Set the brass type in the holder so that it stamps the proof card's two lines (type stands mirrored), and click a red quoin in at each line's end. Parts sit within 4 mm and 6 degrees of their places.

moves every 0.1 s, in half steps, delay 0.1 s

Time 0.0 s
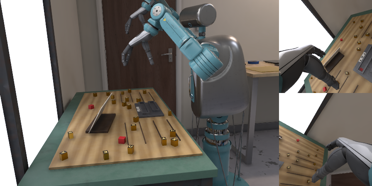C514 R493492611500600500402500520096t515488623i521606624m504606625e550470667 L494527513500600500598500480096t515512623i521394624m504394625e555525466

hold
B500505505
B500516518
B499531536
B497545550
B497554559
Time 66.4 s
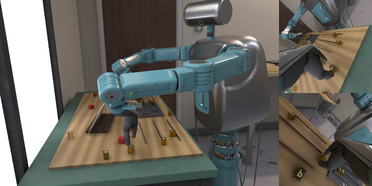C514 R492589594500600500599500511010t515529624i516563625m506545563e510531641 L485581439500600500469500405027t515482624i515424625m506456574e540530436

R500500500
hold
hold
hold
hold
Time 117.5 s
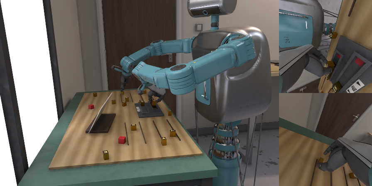C514 R465587647474597504517500599019t516523624i516571626m506544574e528521662 L513582551479577560402484486008t515469624i516437625m507455563e531537459

R500514500t499504500i499495500 L506508502
R498506499500500500500t500504500i500494500 L506506500
Rt500504500i500494500 L504506499501500498500
Rt500505500i500494500 L500506500501500492500
Rt499500500i500498500 L495506503501500484500
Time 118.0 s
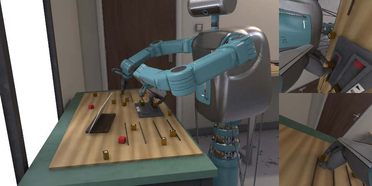C514 R465590647475597504517500599011t515528625i515564626m506544574e527521661 L514584551479577560402485485008t515469624i516437625m507455563e532538459

Rt500504499i501494498 L492508504502500482500
Rt501509497i502490496m500500497 L492508504504500482500
R500494500t501513496i501488496 L495506503502500488500
R500484500i501490497m500500497 L497504501500500494500
R500474500i501489497m500500497 L499502502
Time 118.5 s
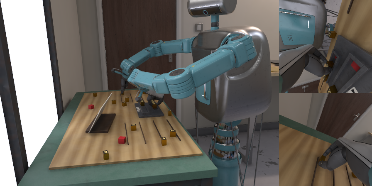C514 R465589647475597504517500599008t515529624i515561625m506544571e527520662 L513586552491578562401500485008t515469624i516437625m507455563e531541463

R500470500m500500497
R500480500i502488496m500500497
R500492500
Rm500500497
hold
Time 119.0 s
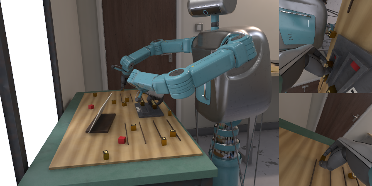C514 R465584647475597504517500599008t515530624i515561625m506544568e528519662 L513586552491578562401500485008t515469624i516437625m507455563e531542464

Rm500500497
hold
R504492493500496500500m500501498 L500500500501500498500t501494499i501506499
R508480482500488500500 Lt501500500i500501500
R515472461498476499500 Lt500501500i500499500
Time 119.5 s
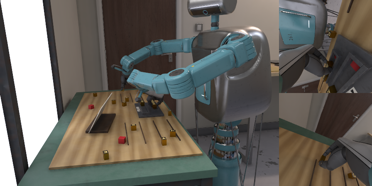C514 R465583646475597503515500599009t515530624i515561625m506545564e528518663 L513586552491578562401501485009t515470625i516437625m507455563e531542464

R525472437496460499500 L500498500t500501500i500499500
R532478416496446499500 L501490498500498500500t499502500i500498500
R536488402494438498500e508488509 L501476496497496501500t500503500i500497500
R539496393494432498500e501490503 L506466494494488500500t500509500i500491500m500501504e499472479
R540498389494430498500e497492497 L514462490489476496500t500510500i500491500m500501506
